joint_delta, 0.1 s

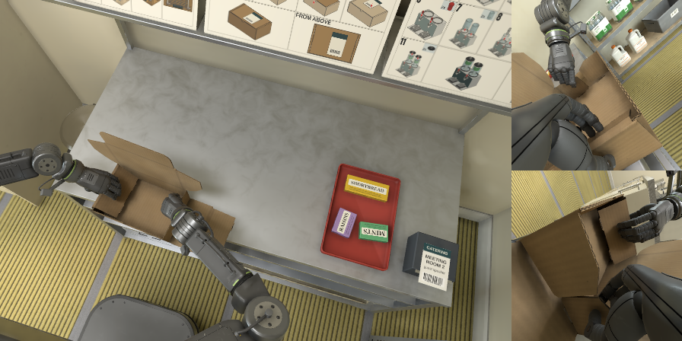R joints 59 50 -87 108 49 -32 -24, 511 -106 764, 52 -6 -85, 10 99 -1, 0, tips 15 34 90, 16 45 92, 6 38 51, -9 36 47, -19 35 43. L joints 67 47 -87 96 104 -49 -53, 478 111 780, 1 -6 -100, -4 100 -6, 31, tips 13 -20 104, 18 -62 105, 3 -65 105, -10 -63 102, -24 -62 92. Torso joints 650. Base. Camera 248 -393 1829, 38 9 -92, 28 -96 2

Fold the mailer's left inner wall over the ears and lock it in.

R500497497492507505495500t506520485i503487492m500499501r500500500l500500500 L522482468500433496584498t500499500i500501500m500501500r500500500l500502500 B500500500
